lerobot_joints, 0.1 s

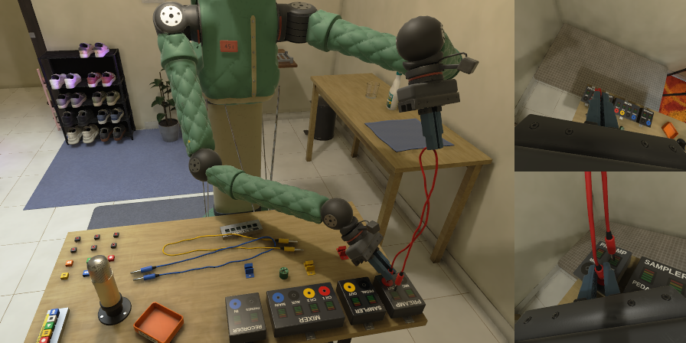R joints 41 -5 -48 66 -159 41 6, 935 301 76, 62 56 -55, 67 -74 1, 13. L joints 79 44 -61 95 -124 92 52, 943 300 479, 52 9 -85, 18 -98 0, 3. Torso joints 776. Base. Camera 1482 -157 817, -82 14 -56, 17 99 1
{"right_j1.pos": 40.7, "right_j2.pos": -5.1, "right_j3.pos": -48.0, "right_j4.pos": 66.3, "right_j5.pos": -159.4, "right_j6.pos": 41.0, "right_j7.pos": 5.7, "right_grip.pos": 12, "left_j1.pos": 78.8, "left_j2.pos": 44.0, "left_j3.pos": -61.4, "left_j4.pos": 94.8, "left_j5.pos": -123.9, "left_j6.pos": 91.9, "left_j7.pos": 52.0, "left_grip.pos": 3, "t1.pos": 776.2, "forward.pos": 0.0, "left.pos": 0.0, "turn_left.pos": 0.0}

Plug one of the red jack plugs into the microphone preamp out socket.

{"right_j1.pos": 40.4, "right_j2.pos": -5.4, "right_j3.pos": -48.3, "right_j4.pos": 64.3, "right_j5.pos": -159.2, "right_j6.pos": 39.8, "right_j7.pos": 5.2, "right_grip.pos": 0, "left_j1.pos": 78.3, "left_j2.pos": 44.1, "left_j3.pos": -61.6, "left_j4.pos": 94.7, "left_j5.pos": -124.1, "left_j6.pos": 91.4, "left_j7.pos": 52.0, "left_grip.pos": 0, "t1.pos": 775.7, "forward.pos": 0.0, "left.pos": 0.0, "turn_left.pos": 0.0}
